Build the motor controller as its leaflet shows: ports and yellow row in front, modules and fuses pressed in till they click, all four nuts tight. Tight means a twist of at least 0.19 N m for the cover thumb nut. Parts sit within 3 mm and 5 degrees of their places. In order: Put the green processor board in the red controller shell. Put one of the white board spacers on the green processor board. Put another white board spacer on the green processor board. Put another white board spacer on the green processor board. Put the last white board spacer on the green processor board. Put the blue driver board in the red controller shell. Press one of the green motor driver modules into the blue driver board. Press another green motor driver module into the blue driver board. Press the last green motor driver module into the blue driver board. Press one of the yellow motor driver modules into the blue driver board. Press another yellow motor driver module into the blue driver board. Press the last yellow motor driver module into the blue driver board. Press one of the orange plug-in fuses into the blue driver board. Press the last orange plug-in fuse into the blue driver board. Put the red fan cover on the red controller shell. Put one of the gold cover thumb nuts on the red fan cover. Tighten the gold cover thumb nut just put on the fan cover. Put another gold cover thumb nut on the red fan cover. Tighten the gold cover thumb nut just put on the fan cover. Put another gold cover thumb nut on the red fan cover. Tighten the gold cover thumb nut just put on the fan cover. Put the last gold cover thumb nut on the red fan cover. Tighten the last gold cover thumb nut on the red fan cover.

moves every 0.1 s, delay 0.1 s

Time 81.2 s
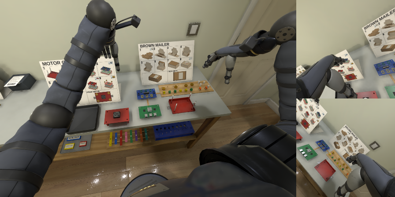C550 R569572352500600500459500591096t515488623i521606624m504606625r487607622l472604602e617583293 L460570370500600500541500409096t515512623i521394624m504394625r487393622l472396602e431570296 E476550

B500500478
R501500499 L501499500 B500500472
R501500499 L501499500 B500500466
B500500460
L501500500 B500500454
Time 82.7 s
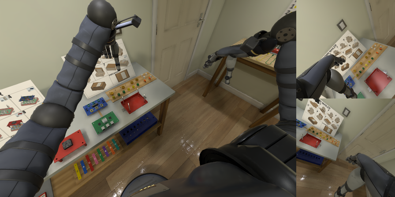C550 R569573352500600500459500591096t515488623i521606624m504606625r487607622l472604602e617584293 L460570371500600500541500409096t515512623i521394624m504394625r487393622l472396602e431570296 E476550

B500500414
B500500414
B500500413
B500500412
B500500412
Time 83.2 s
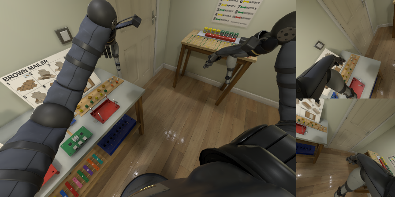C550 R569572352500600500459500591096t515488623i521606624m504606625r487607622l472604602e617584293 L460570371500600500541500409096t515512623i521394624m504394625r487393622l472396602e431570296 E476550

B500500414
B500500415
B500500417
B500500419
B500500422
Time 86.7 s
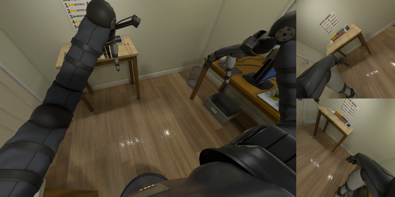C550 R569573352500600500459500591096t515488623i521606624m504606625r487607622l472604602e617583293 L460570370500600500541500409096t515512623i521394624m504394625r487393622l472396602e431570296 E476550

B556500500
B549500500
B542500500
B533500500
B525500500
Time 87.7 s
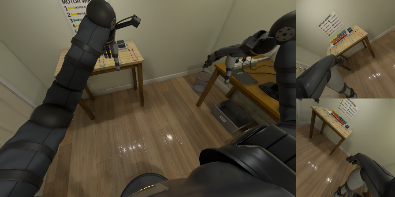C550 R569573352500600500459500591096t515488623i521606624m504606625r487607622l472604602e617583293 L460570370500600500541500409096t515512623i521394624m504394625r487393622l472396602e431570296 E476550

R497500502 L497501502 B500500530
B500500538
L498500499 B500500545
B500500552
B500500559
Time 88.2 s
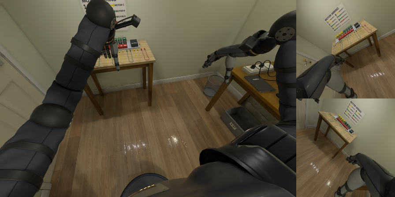C550 R569572352500600500459500591096t515488623i521606624m504606625r487607622l472604602e617583293 L460570370500600500541500409096t515512623i521394624m504394625r487393622l472396602e431570296 E476550

R499500500 L498500500 B500500564
R498500501 B500500569
B500500574
B500500578
B500500581
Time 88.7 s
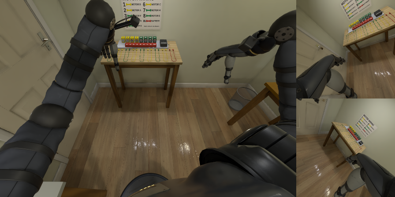C550 R568573352500600500459500591096t515488623i521606624m504606625r487607622l472604602e617583293 L459570370500600500541500409096t515512623i521394624m504394625r487393622l472396602e430570296 E476550

B500500583
B500500584
R499500500 B500500585
B500500585
B500500583
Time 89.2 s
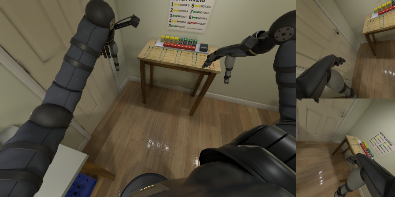C550 R568573353500600500459500591096t515488623i521606624m504606625r487607622l472604602e617583293 L459570370500600500541500409096t515512623i521394624m504394625r487393622l472396602e430570296 E476550

B500500581
B500500578
B500500575
B500500570
B500500564
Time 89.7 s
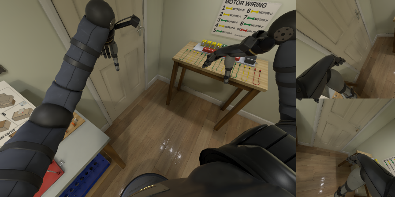C550 R568573353500600500459500591096t515488623i521606624m504606625r487607622l472604602e617583293 L459570370500600500541500409096t515512623i521394624m504394625r487393622l472396602e430570296 E476550

R501499499 B500500558
B500500552
R501500499 B500500545
B500500538
L501500500 B500500530
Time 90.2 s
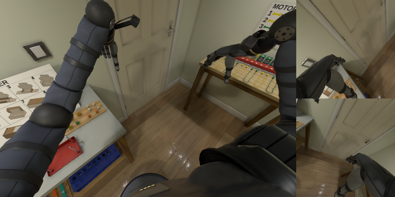C550 R569572353500600500459500591096t515488623i521606624m504606625r487607622l472604602e617583294 L459570370500600500541500409096t515512623i521394624m504394625r487393622l472396602e430570296 E476550

R501500499 B500500521
B500500513
R502500499 L502499500
hold
hold
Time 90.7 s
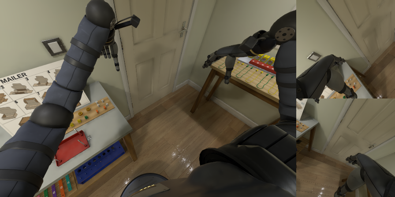C550 R569572352500600500459500591096t515488623i521606624m504606625r487607622l472604602e617583293 L460570370500600500541500409096t515512623i521394624m504394625r487393622l472396602e431570296 E476550

hold
hold
hold
E509500
E531500
E563501
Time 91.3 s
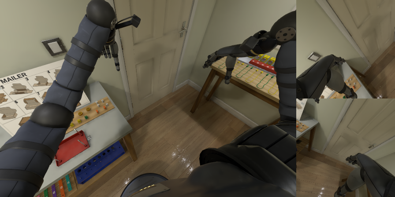C550 R570572352500600500459500591096t515488623i521606624m504606625r487607622l472604602e617583293 L460570371500600500541500409096t515512623i521394624m504394625r487393622l472396602e431570297 E476550

E597501
E625501
E642501
E645502
E636502
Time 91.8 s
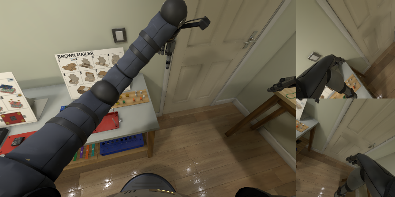C550 R617572303500600500508500600096t515488623i521606624m504606625r487607622l472604602e630583228 L530570372500600500492500400096t515512623i521394624m504394625r487393622l472396602e468570321 E505550

E614502
E581501
hold
hold
hold
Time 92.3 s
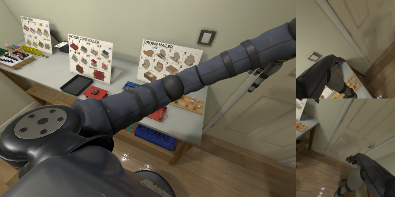C551 R634572229500600500560500580096t515488623i521606624m504606625r487607622l472604602e606583159 L598570334500600500440500420096t515512623i521394624m504394625r487393622l472396602e519570324 E537550

hold
hold
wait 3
Li501500500r500505501
Lm501500500r500528499l501515506
Li502500500m502500500r501560478l505546502
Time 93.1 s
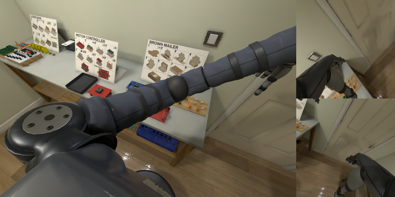C551 R634572226500600500562500578096t515488623i521606624m504606625r487607622l472604602e604583156 L600570331500600500438500422096t515512623i522394624m504394625r487396622l472396602e521570323 E538550

Lr502560452l507564478
Lr503536447l506549454
Lr502509465l503521458
Ll500500478
Ll500498493
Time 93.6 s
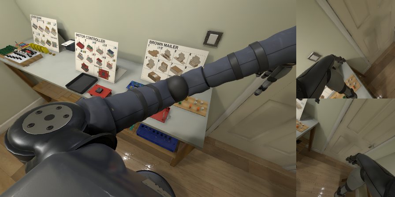C551 R634572226500600500562500578096t515488623i521606624m504606625r487607622l472604602e604583156 L600570331500600500438500422096t515512623i523394624m506394625r490460568l478462565e521570323 E538550

Lr500500499
L499500502
L497501506l501500499
L495502510501499500500e493501508
L492504515e490501512
L489504519501498499500l500500499e487501515
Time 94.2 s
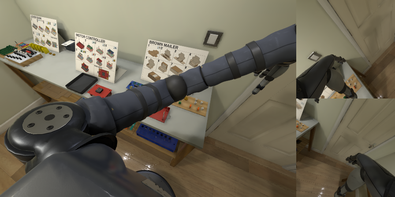C551 R634572226500600500562500578096t515488623i521606624m504606625r487607622l472604602e604583156 L599570334500600501438501421096t515512623i523394624m506394625r490460566l479461560e520570325 E538550

L487506523e484501518
L484507527501498500500e480500521
L480508530501497501500e476499523
L476509532501497501500e472500524
L473511534501497501500e468502524
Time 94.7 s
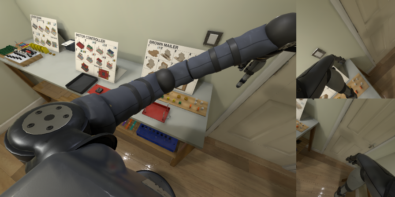C551 R634572226500600500562500578096t515488623i521606624m504606625r487607622l472604602e604583156 L592574346500600503441502419096t515512623i523394624m506394625r490460566l479461560e510570335 E538550

L468513536500497501500e464500525
L464515536500497501500e459500525
L459516536499496502500e455498524
L455518534498496503500e452496522
L451519533498495503500e449493520
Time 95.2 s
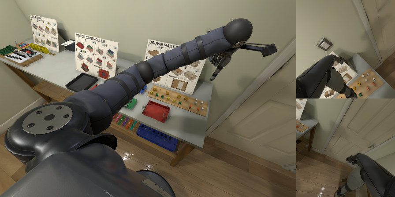C551 R634572226500600500562500578096t515488623i521606624m504606625r487607622l472604602e604583156 L574581365498600503446501416096t515512623i523394624m506394625r490460566l478461560e490570348 E538550

L447521531497495503500e446495516
L443522528496495503500e443495512
L441524525496495503500e441494508
L439525523497495502500e440495503
L439526520497495501500e439495498
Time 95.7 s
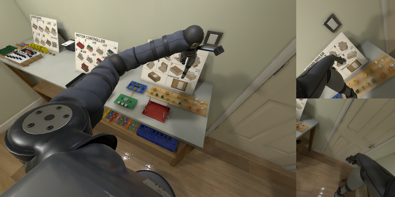C551 R634572226500600500562500578096t515488623i521606624m504606625r487607622l472604602e604583156 L545593381492600497454494411096t515512623i523394624m506394625r490460566l478461560e460567355 E538550

L439527517497496500500e439495493
L440527514499497499500e440495488
L442526511500498498500e441496483
L444523507501499497500e445491480
L446521503502499498500
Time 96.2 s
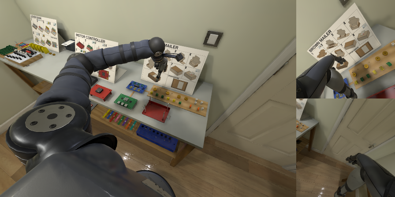C551 R634572226500600500562500578096t515488623i521606624m504606625r487607622l472604602e604583156 L514607389493600494460492409096t515512623i523394624m506394625r490460566l478461560e428565351 E538550

L448518499502500498500
L451515496502501498500
L454511493502501498500
L457509490
L460507489501501499500
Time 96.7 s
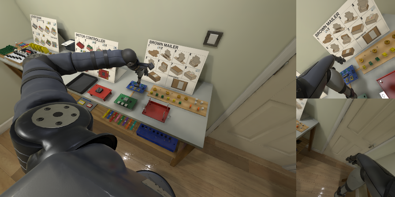C551 R634572226500600500562500578096t515488623i521606624m504606625r487607622l472604602e604583156 L487616388497600498460497409096t515512623i523394624m506394625r490460566l478461560e403558337 E538550

L465505488
L469503487501501499500
L473501487
L477500488500501499500
L481499490
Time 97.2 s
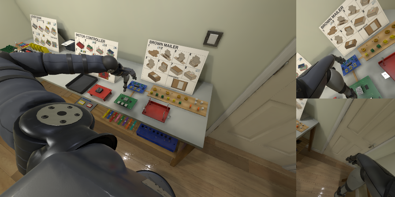C551 R634572226500600500562500578096t515488623i521606624m504606625r487607622l472604602e604583156 L468619382499600500458499409096t515512623i523394624m506394625r490460566l478461560e390547323 E538550

L485499491
L488500493500500500500
L492500495
L495500497
hold
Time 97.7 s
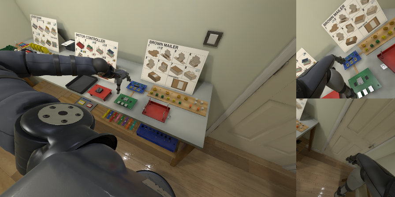C551 R634572226500600500562500578096t515488623i521606624m504606625r487607622l472604602e604583156 L461618378500600500458500409096t515512623i523394624m506394625r490460566l478461560e386541316 E538550

hold
hold
L500497500t500493501i501511501m500507500
L500494500t500488501i501515501m500512500
L500493500t500488501i500514500m500512500
L500495500t500487500i500511500m500512500
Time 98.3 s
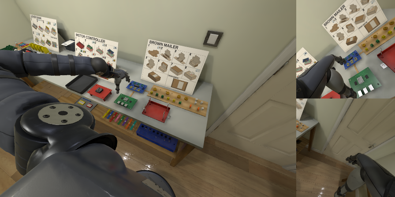C551 R634572226500600500562500578096t515488623i521606624m504606625r487607622l472604602e604583156 L460617377500600500458500409089t515506624i524404626m506400625r490460566l478461560e386541315 E538550

L500502500t500488500i500512500m500512500
L500510500t500487500i500513500m500512500
L500514500t500487500i500512500m500512500
L500514500t500489500i500505500m500512500
L500514500t500490500i500505500m500510500
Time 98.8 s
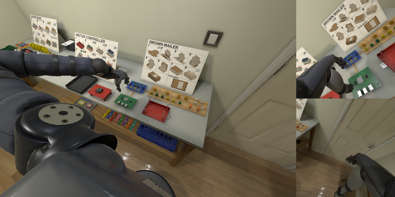C551 R634572226500600500562500578096t515488623i521606624m504606625r487607622l472604602e604583156 L460619377500600500458500409051t515487624i524423625m506419625r490460566l478461560e386541316 E538550

L500514500t500498500i500504500m500505500
L500513500t500498500m500503500
L500513500t500498500m500502500
L500512500t501487498i499505499m500507498r500500498l500500498
L500511500t500497500i500502500m500502500r500500499l501500500
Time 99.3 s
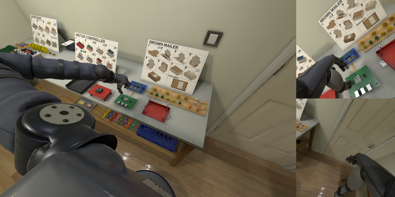C551 R634572226500600500562500578096t515488623i521606624m504606625r487607622l472604602e604583156 L460627377500600500458500409035t515479624i524429625m506429625r490460566l478461560e387543318 E538550

L500511500t500501500i500499500m500499500r500500501
L500511500r500500501l500500501
L500511500
L500511500
L500510500
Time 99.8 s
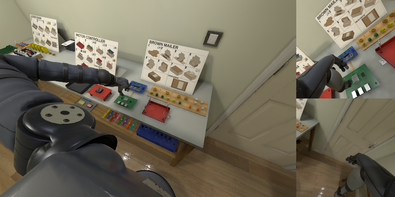C551 R634572226500600500562500578096t515488623i521606624m504606625r487607622l472604602e604583156 L461633377500600500458500409033t515477624i524429625m506429625r490460566l478461559e389545321 E538550

L500510500
L500510500
L500510500
L500509500
L500508500
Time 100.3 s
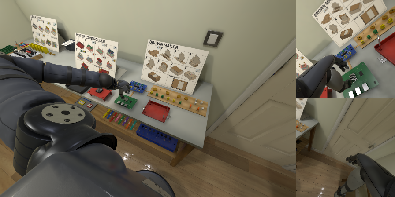C551 R634572226500600500562500578096t515488623i521606624m504606625r487607622l472604602e604583156 L461638377500600500458500409033t515477624i524429625m506429625r490460566l478461559e390547323 E538550

L500506500
L500505500
hold
hold
hold
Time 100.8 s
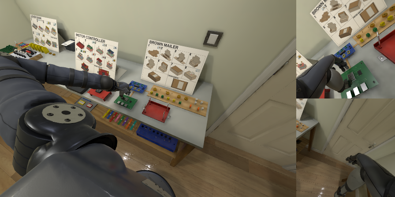C551 R634572226500600500562500578096t515488623i521606624m504606625r487607622l472604602e604583156 L461641377500600500458500409033t515477624i524429625m506429625r490460566l478461559e391549324 E538550

L499507498500501500500
L499514497
L500516498
L500514500
L500508500
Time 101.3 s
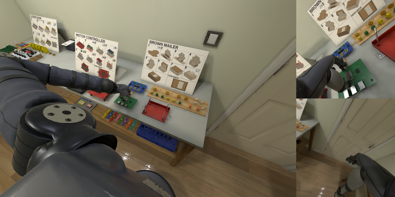C551 R634572226500600500562500578096t515488623i521606624m504606625r487607622l472604602e604583156 L460646377500600500457500410033t515477624i524429625m506429625r490460566l478461559e392550325 E538550

L500503499
hold
hold
Lt500496500i500504500m500504500
Lt500495500
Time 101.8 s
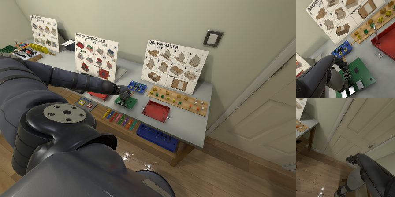C551 R634572226500600500562500578096t515488623i521606624m504606625r487607622l472604602e604583156 L460648377500600500457500410033t515477624i524429625m506429625r490460566l478461559e392551326 E538550

Li500504500m500505500
Lt500496500i500505500m500505500
Lt500496500
Lt500496500i500505500m500499500
Lt500497499i500501499m500501499
L500499500t501493498i499502499m500503498r500499498l501500499
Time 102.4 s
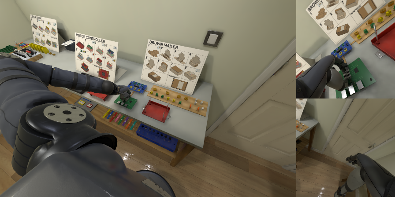C551 R634572226500600500562500578096t515488623i521606624m504606625r487607622l472604602e604583156 L460648377500600500457500410024t515473625i524435626m506434626r490460566l478461559e392551326 E538550

L500491500t501489497i499505498m500506498r500500497l501500497
L502479500
L506466498r500500497
L511458496r500500497l501500498
L521458492l501499498
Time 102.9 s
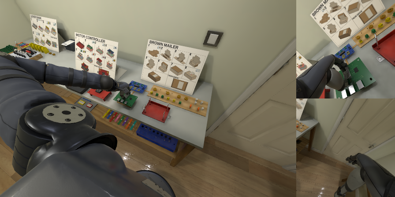C551 R634572226500600500562500578096t515488623i521606624m504606625r487607622l472604602e604583156 L462638376500600500457500410022t515472624i524435625m506435625r490460562l479461557e390548323 E538550

L531464488r500500497l501499498
L540475485l500500498
L545485483
L547493482r500499497l500500498
L547498481
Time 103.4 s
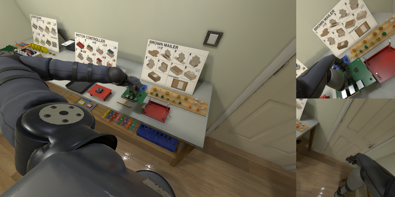C551 R634572226500600500562500578096t515488623i521606624m504606625r487607622l472604602e604583156 L481623369500600500457500410022t515472624i524435625m506435625r490460559l479460554e393551327 E538550

L548500481e535527531
L548500481r499499499l500499499
L546499482
L541501483
L529505489r500499499l500499499
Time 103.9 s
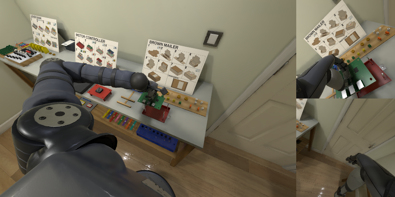C551 R634572226500600500562500578096t515488623i521606624m504606625r487607622l472604602e604583156 L506623359500600500457500410022t515472624i524435625m506435625r490459557l478459552e412565342 E538550

L516510494
L505508497
hold
hold
L500500500
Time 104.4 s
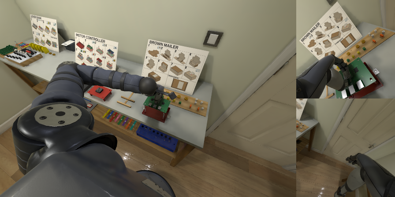C551 R634572226500600500562500578096t515488623i521606624m504606625r487607622l472604602e604583156 L512626356500600500457500410022t515472624i524435625m506435625r490458556l478458551e421571346 E538550

L500501500
L500504500500501500500
L499509500499501500500
L499512500499501500500
L499513500
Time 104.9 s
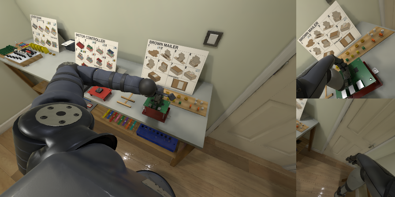C551 R634572226500600500562500578096t515488623i521606624m504606625r487607622l472604602e604583156 L512629356500600499456499410022t515472624i524435625m506435625r490458556l478458551e420571346 E538550

L500510500
L500506500
L500503500
L500503500
hold
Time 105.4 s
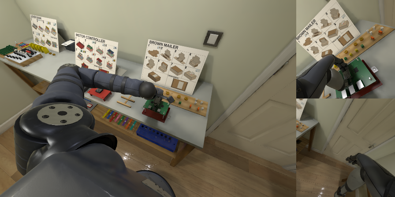C551 R634572226500600500562500578096t515488623i521606624m504606625r487607622l472604602e604583156 L512633356500600499456499410022t515472624i524435625m506435625r490458556l478458551e420573345 E538550

hold
hold
L500507500
L500515500
L499521500
